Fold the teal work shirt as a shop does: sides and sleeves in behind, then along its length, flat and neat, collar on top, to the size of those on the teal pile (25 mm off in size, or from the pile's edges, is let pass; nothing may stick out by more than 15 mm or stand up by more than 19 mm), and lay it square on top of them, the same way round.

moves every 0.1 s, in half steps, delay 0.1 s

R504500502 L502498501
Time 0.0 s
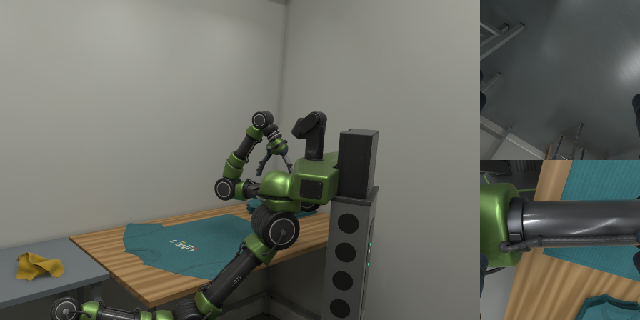C509 R542577657500600500408500540126t500425646i512574647m488574647e494599681 L383700475456588482584533456126t500575645i512426647m488426647e474663517

R504498502 L502496501
R504492502e500496500 L502490501e498490499
R502482501e500486500 L502480501e498482499
R502472501e500476500 L502470501e498470499
R504464500e500466500 L502460501e498462499
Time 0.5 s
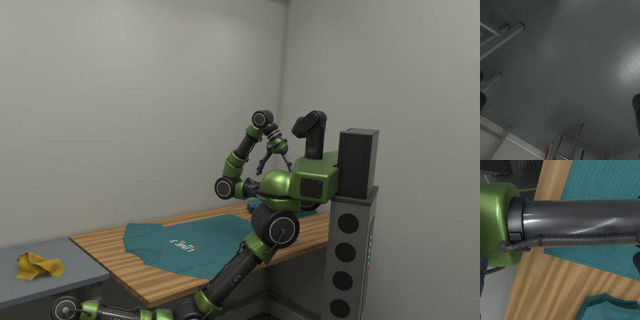C509 R542575657500600500408500540126t500425646i512574647m488574647e494597681 L383698475456588482584533456126t500575645i512426647m488426647e474661517

R504454500e500456500 L502450501e498452499
R504444502e500448500 L502440501e498446499
R504434502e500438500 L503432499e498442499
R504434502e500438500 L503432499e498440499
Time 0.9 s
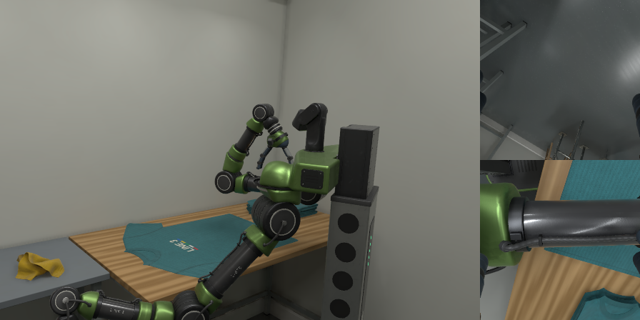C509 R542567657500600500408500540126t500425646i512574647m488574647e494589681 L383690475456588482584533456126t500575645i512426647m488426647e473654517

R504434502e500438500 L503432499e498440499
R502440501e500444500 L502436501e497440501
R502442501e500446500 L502438501e497440501
R502442501e500446500 L502440501e497440501
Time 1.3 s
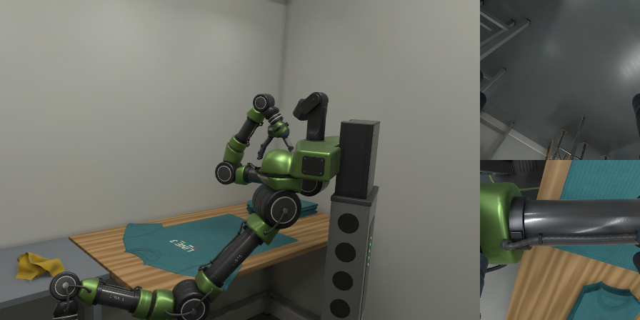C509 R542557657500600500408500540126t500425646i512574647m488574647e494579681 L383680475456588482584533456126t500575645i512426647m488426647e473644517

R504440502e500444500 L502438501e497440501
R504442502e500446500 L502440501e499442502
R504444500e500448500 L502442501e499442502
R504444500e500446500 L502440501e499442502
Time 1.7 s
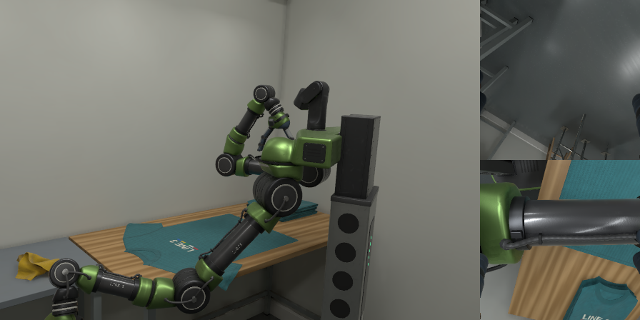C509 R542548657500600500408500540126t500425646i512574647m488574647e494570681 L383671475456588482584533456126t500575645i512426647m488426647e473636517

R504444502e500446500 L502442501e499442502
R504444502e500448500 L502442501e499442502
R504444502e500448500 L502442501e499442502
R504444502e500448500 L502442501e499442502
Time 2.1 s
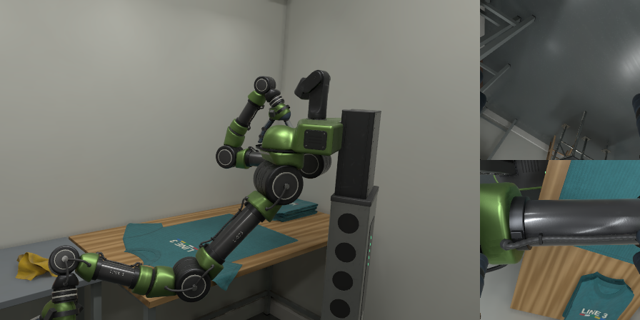C509 R542539657500600500408500540126t500425646i512574647m488574647e494561681 L383662475456588482584533456126t500575645i512426647m488426647e473627517

R502444501e501448498 L504442502e499442502
R502442501e500446500 L504440502e499440502
R504438502e500442500 L504436502e499438502
R504436502e500440500 L502434501e497436501
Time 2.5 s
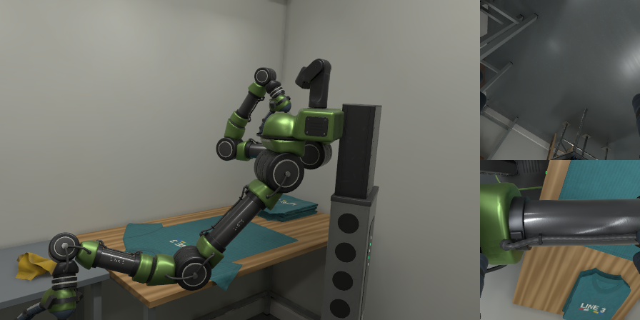C509 R541531657500600500408500540126t500425646i512574647m488574647e494552681 L383653475456588482584533456126t500575645i512426647m488426647e473618517

R504440500e500442500 L502436501e497438501
R504440500e500444500 L502438501e497440501
R504444502e500448500 L502442501e497442501
R504442502e500446500 L502440501e497442501
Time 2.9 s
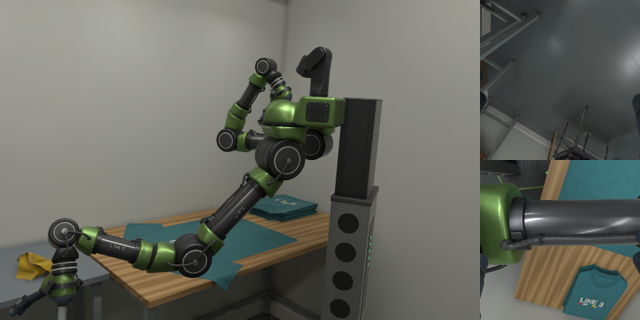C509 R542521657500600500408500540126t500425646i512574647m488574647e494543681 L383644475456588482584533456126t500575645i512426647m488426647e473609517

R504446502e500450500 L502442501e498442499
R504442502e500446500 L502440501e498442499
R504444502e500448500 L503442499e498442499
R504446502e500450500 L504444500e500442500
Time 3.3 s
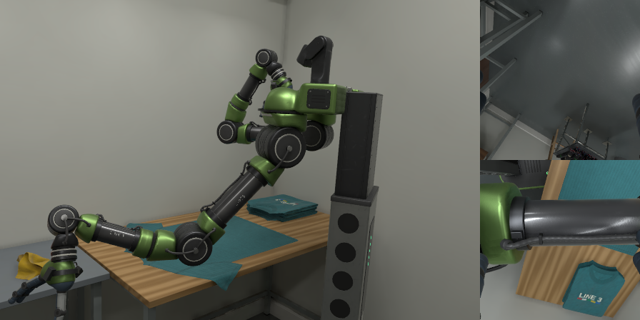C509 R542513657500600500408500540126t500425646i512574647m488574647e494534681 L382636475456588482584533456126t500575645i512426647m488426647e473600517

R504444502e500448500 L504442500e500440500
R504442502e500444500 L504438502e499438502
R504438502e500442500 L502434501e497438501
R504442500e501446498 L502438501e497440501
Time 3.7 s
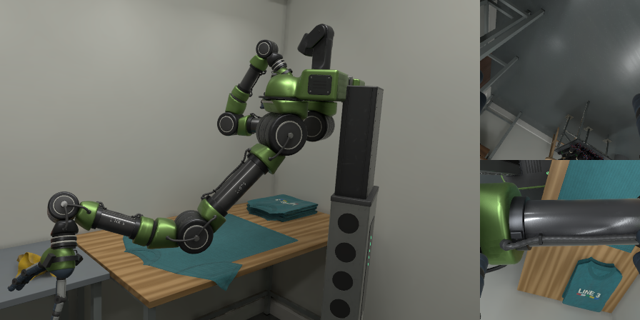C509 R542504657500600500408500540126t500425646i512574647m488574647e494526681 L383627475456588482584533456126t500575645i512426647m488426647e473591517

R504446500e501450498 L502444501e497442501
R504454500e501460498 L502454501e499444502
R504464502e501468498 L502462501e499452502
R504474502 L504472502e499466502
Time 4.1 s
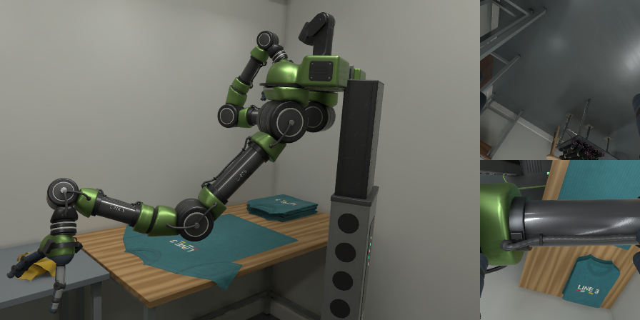C509 R542496657500600500408500540126t500425646i512574647m488574647e494518681 L382619475456588482584533456126t500575645i512426647m488426647e473583517

hold
hold
hold
hold
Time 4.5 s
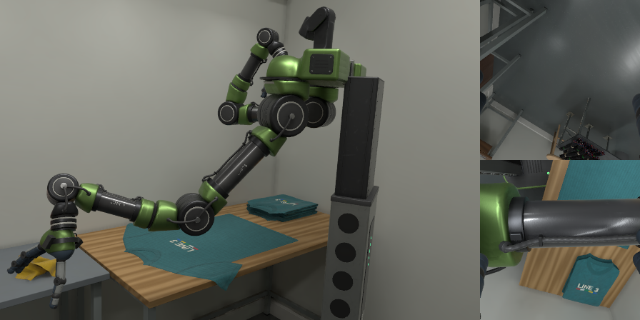C509 R542495657500600500408500540126t500425646i512574647m488574647e494517681 L383618475456588482584533456126t500575645i512426647m488426647e474581517

B500500499
B502500491
B506500477
B510500460
B514500446
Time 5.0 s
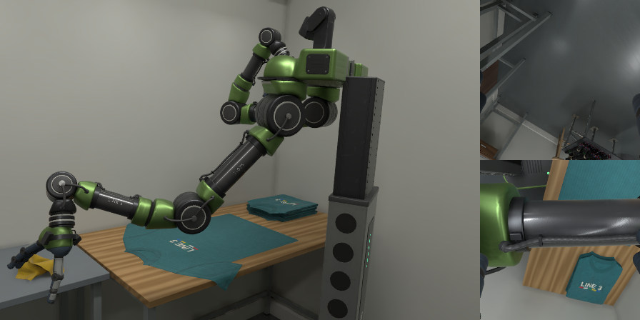C509 R545494659500600500411500546126t500425646i512574647m488574647e499517687 L375617487454588485581534451126t500575645i512426647m488426647e468581525

B517500436
B518499431
B518499429
B517499433
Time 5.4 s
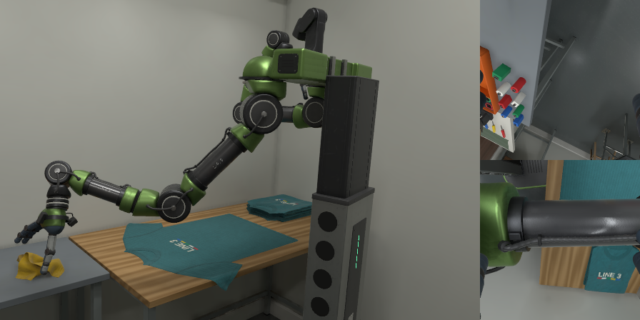C509 R554495668501600500422501562126t500425646i512574647m488574647e515516703 L354618532453588494570533436126t500575645i512426647m488426647e453581550

B515500440
B512500453
B508500467
B504500484
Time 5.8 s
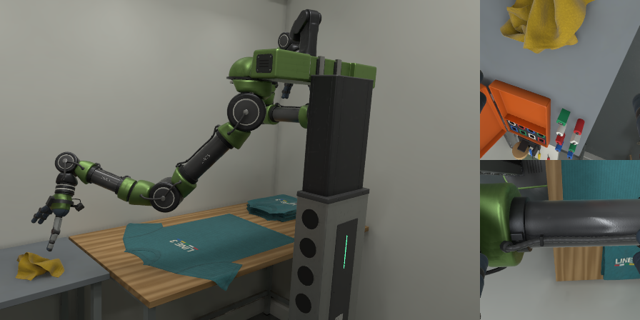C509 R563495672500600500432500573126t500425646i512574647m488574647e529516712 L345617566452588501560533427126t500575645i512426647m488426647e446581569

hold
hold
hold
hold
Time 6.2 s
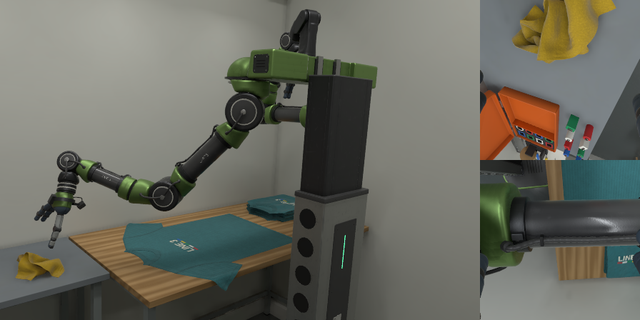C509 R563494671500600500432500573126t500425646i512574647m488574647e530516712 L345617567452588501559533427126t500575645i512426647m488426647e445581570

hold
hold
hold
hold
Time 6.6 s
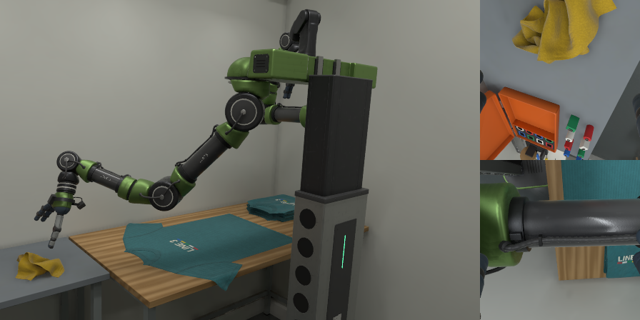C509 R563494672500600500432500573126t500425646i512574647m488574647e530516712 L345617568452588501559533427126t500575645i512426647m488426647e445581571

hold
L503498499
hold
hold
hold
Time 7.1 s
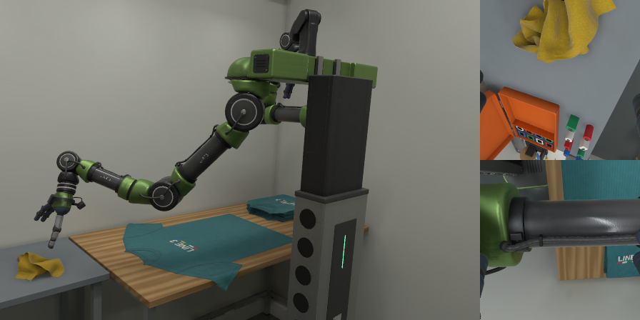C509 R563494671500600500432500573126t500425646i512574647m488574647e529516712 L345617568452588501559533427126t500575645i512426647m488426647e445581571

hold
hold
R506500501499500497500
R507500503496500494500
R508498506494498489500
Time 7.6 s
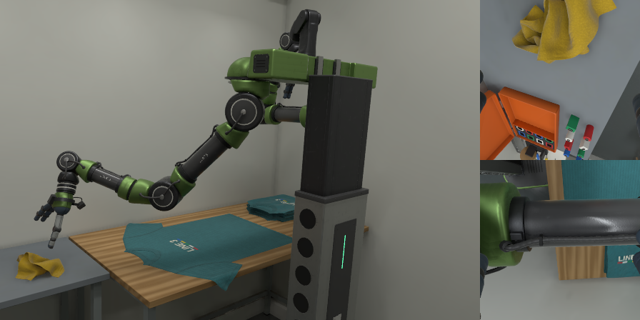C509 R563494671501600499432501573126t500425646i512574647m488574647e529517712 L345617568452588501559533427126t500575645i512426647m488426647e445581571

R508498510490498482500
R509496515489496475500
R511496520487496470500
R512494523485494465500
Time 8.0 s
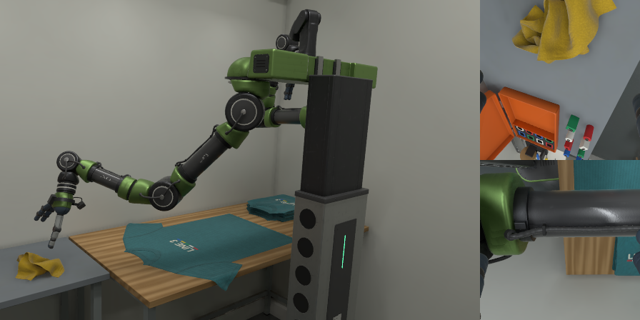C509 R565494673513599494432513572126t500425646i512574647m488574647e528522711 L345617568452588501559533427126t500575645i512426647m488426647e445581571

R511494529484492458500
R508492536482490452500
R505492546480488447500
R500492553480484443500
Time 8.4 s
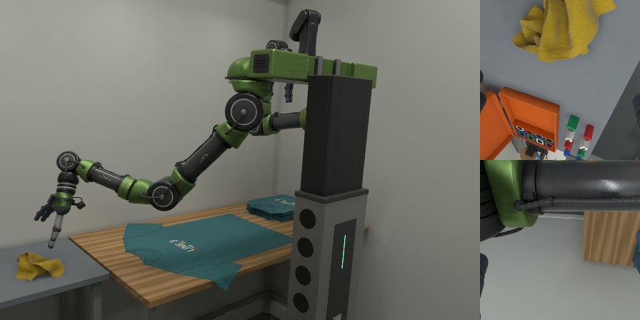C509 R566493678536592486435536566126t500425646i512574647m488574647e527532707 L345617568452588501559533427126t500575645i512426647m488426647e445581571

R495494564480480438500
R486496575480474432500
R474500585479470429500
R461508595479464425500
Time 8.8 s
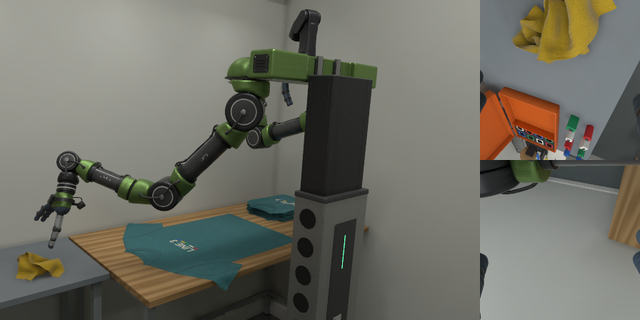C509 R565491689567572482445564553126t500425646i512574647m488574647e527547700 L345617568452588501559533427126t500575645i512426647m488426647e445581571

R448518606479458425500
R432534616478452422500
R417552625478446422500
R400578628476438423500
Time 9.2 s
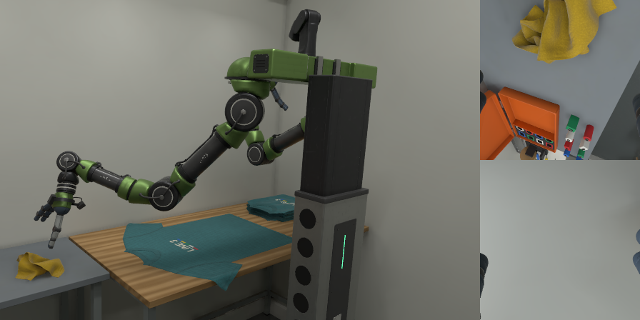C509 R556494706593537494467588534126t500425646i512574647m488574647e530565688 L345617568452588501559533427126t500575645i512426647m488426647e445581571

R387606629474432427500
R373638625471426428500
R368666616468422430500
R372680607469420429500
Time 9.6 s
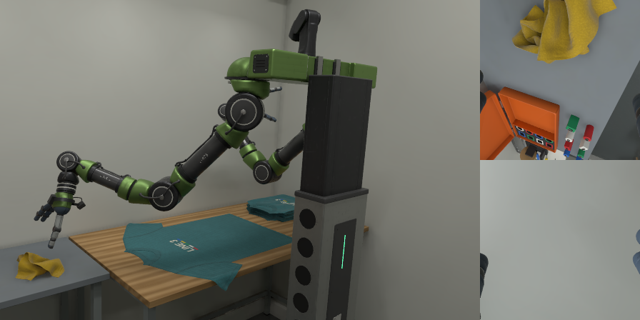C509 R537512727596499527497599512126t500425646i512574647m488574647e539582674 L345617568452588501559533427126t500575645i512426647m488426647e445581571

R388658596474420422500
R411606585484426420500
R432552572490434421500
R444516560494442422500
